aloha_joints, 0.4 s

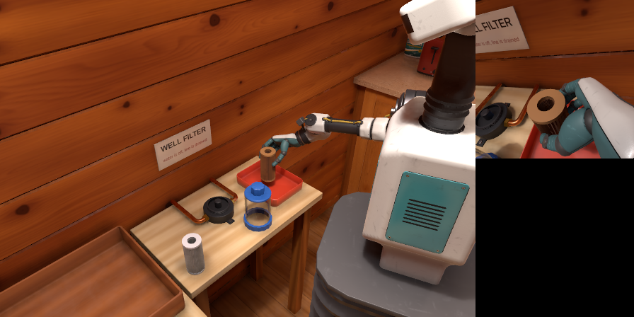R joints -4 54 80 100 -34 6, 462 -463 129, 31 68 -66, 91 -42 0, 50, tips 15 15 124, 21 81 125, 4 81 125, -13 76 121, -28 77 109. Torso joints 445. Base. Camera 59 612 956, 36 -73 -58, -91 -42 -4
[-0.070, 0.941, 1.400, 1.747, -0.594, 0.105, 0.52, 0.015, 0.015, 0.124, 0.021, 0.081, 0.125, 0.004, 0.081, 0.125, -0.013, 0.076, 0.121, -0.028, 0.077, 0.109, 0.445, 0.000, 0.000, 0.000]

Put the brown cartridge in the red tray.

[0.006, 0.852, 1.252, 1.796, -0.644, -0.068, 0.36, 0.016, 0.042, 0.118, 0.021, 0.065, 0.123, 0.004, 0.070, 0.123, -0.013, 0.073, 0.121, -0.028, 0.077, 0.109, 0.445, 0.000, 0.000, 0.000]
